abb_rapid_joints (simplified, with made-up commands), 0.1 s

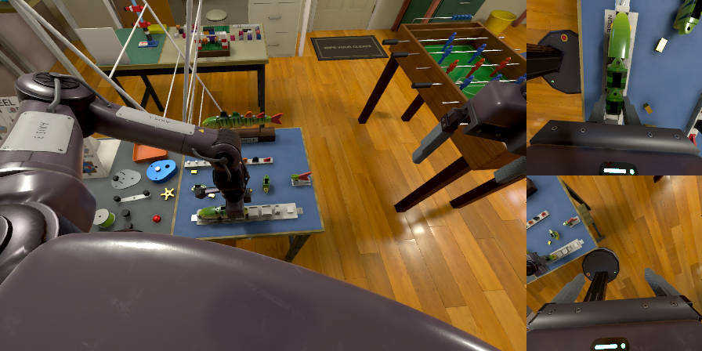R joints -17 139 44 121 -75 47 154, 386 -219 1229, 0 0 -100, 0 -100 0, 110. L joints 79 48 -112 118 -65 -20 89, 340 175 858, 0 0 -100, 93 37 0, 28. Torso joints 803. Base. Head 18 59. Camera 119 20 1498, 49 16 -86, 30 -95 0
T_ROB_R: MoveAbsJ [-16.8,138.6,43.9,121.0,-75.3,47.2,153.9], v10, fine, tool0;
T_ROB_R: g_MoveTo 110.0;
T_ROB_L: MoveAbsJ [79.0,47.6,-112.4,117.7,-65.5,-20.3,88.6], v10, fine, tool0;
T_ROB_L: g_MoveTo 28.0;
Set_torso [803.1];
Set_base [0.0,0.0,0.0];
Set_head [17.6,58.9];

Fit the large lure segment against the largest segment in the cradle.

T_ROB_L: MoveAbsJ [78.9,47.5,-112.3,117.6,-65.5,-20.3,89.1], v10, fine, tool0;
T_ROB_L: g_MoveTo 40.0;
